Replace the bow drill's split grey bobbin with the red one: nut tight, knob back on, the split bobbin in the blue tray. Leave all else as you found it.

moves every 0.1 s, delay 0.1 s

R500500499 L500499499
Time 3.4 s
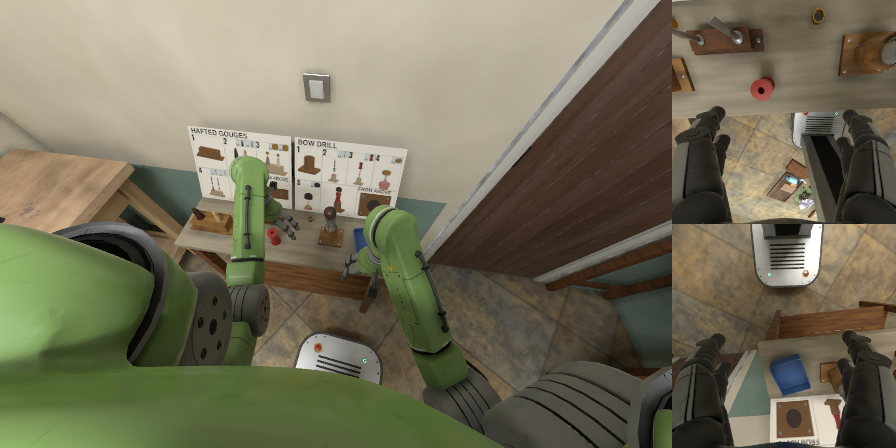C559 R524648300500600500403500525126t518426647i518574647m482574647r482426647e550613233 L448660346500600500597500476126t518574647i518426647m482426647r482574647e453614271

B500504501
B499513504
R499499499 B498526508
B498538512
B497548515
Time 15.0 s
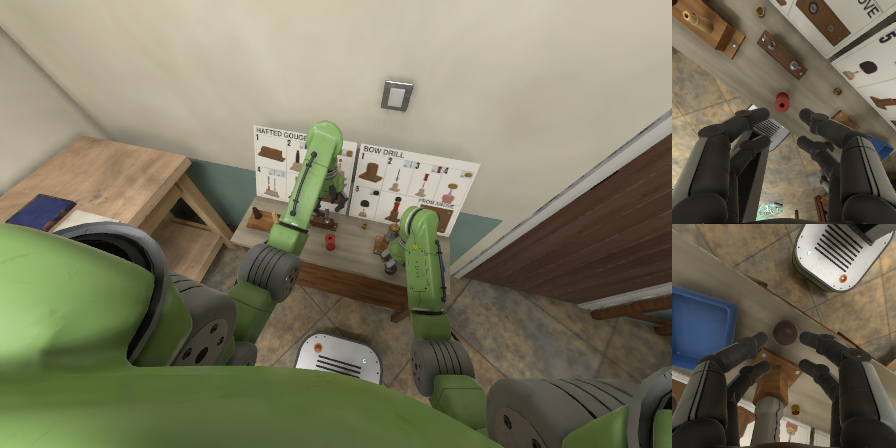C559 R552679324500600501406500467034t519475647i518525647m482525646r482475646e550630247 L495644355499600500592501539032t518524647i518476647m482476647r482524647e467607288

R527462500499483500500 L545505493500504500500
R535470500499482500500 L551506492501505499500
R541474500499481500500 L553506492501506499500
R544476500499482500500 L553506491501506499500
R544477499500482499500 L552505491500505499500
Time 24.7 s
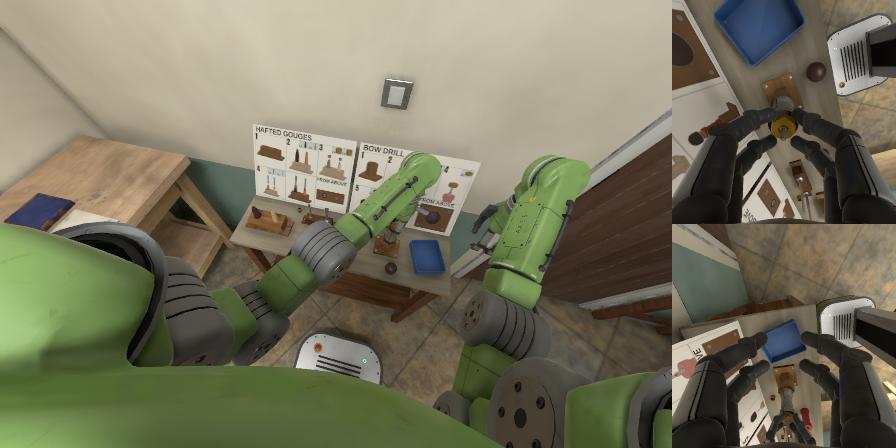C559 R604643324499600500460500408036t519475647i518526647m482526647r482474647e566601260 L550659347500600500440500420016t518516647i518484647m482484647r482516647e493597293

L498500499500559500500
L499499499500558500500
L499499499500558499500
L499499499500558500500
L498500499500559500500
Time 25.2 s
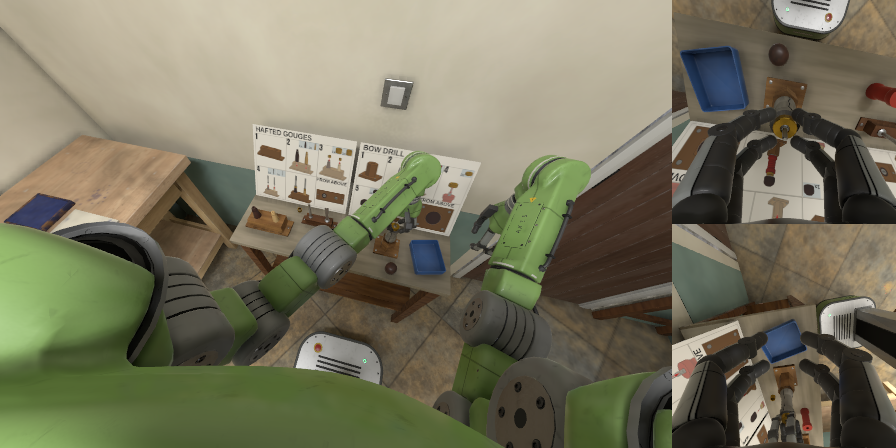C559 R604643324499600500460500408036t519475647i518526647m482526647r482474647e566601260 L550659347501600500402501522016t518516647i518484647m482484647r482516647e493602294

L499499499500559500500
L498499500500558500500
L499499499500558500500
L499499499500558499500
L499499499500558499500
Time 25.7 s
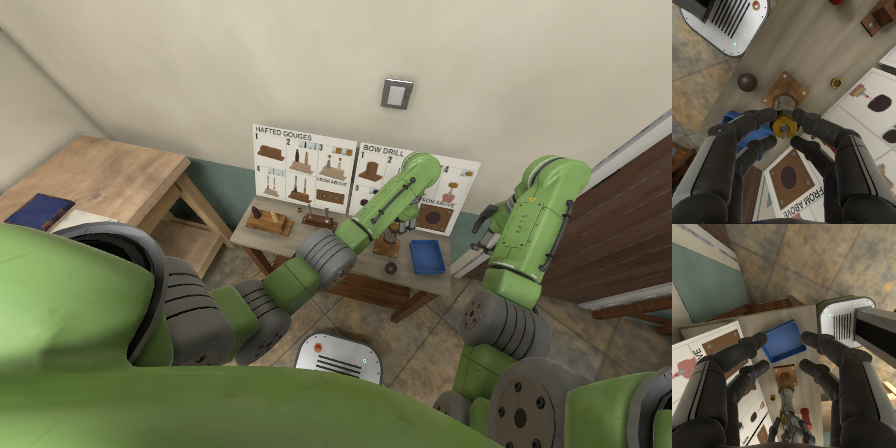C559 R604643324499600500460500408036t519475647i518526647m482526647r482474647e566601260 L550659347500600500470500595016t518516647i518484647m482484647r482516647e494606294

L498500499500558500500
L498500499500559500500
L499499499500559500500
L499499500500555499500
L499499499501535499500
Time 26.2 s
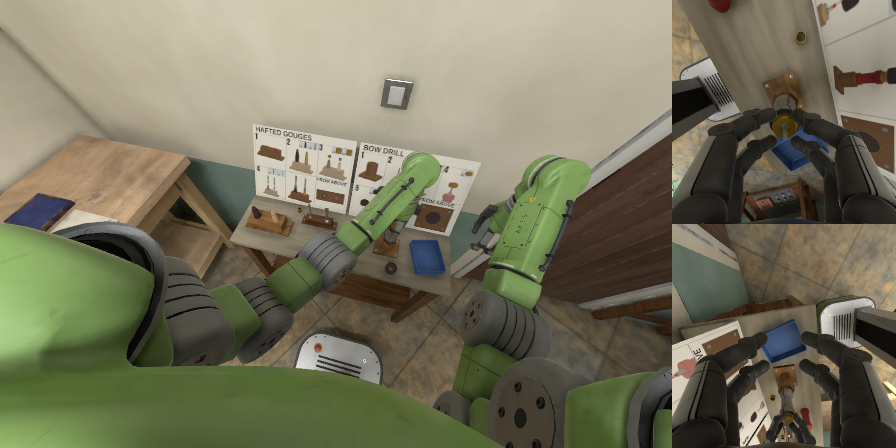C559 R604643324499600500460500408036t519475647i518526647m482526647r482474647e566601260 L550659347500600500568500574016t518516647i518484647m482484647r482516647e494610294

L498499499501514500500
hold
hold
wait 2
L499500499
L499501500
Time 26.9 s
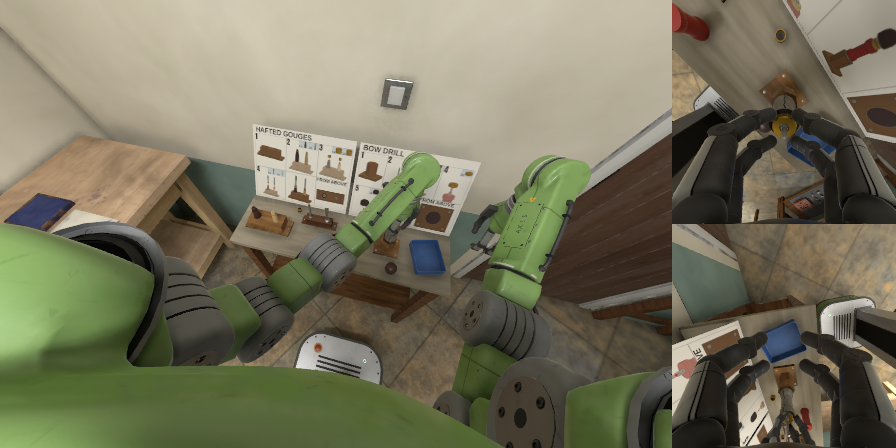C559 R604643324499600500460500408036t519475647i518526647m482526647r482474647e566601260 L550659347500600500582500558016t518516647i518484647m482484647r482516647e494611294

hold
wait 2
Lt500495500i500506500m500506500r500495500
hold
Lt500495500i500506500m500506500r500495500
Lt500495500i500507499m500506500r500495500
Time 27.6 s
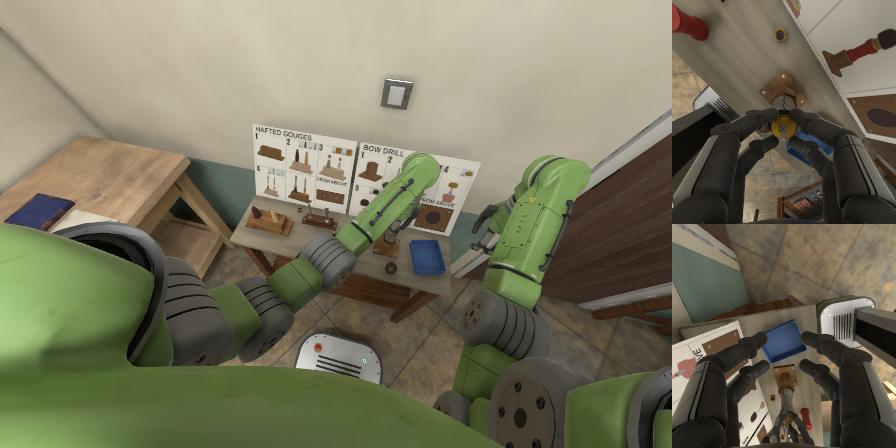C559 R604643324499600500460500408036t519475647i518526647m482526647r482474647e566601260 L550659347500600500582500558011t518513647i518486647m482486647r482514647e494611294

Lt500500499i500507499m500501499r500495500
Lt500501500i500507499m500500499r500494500
Lr500493499
Lt500494498i500506497m500508497r500494497
Lt500490497i500510495m500513496r500490495
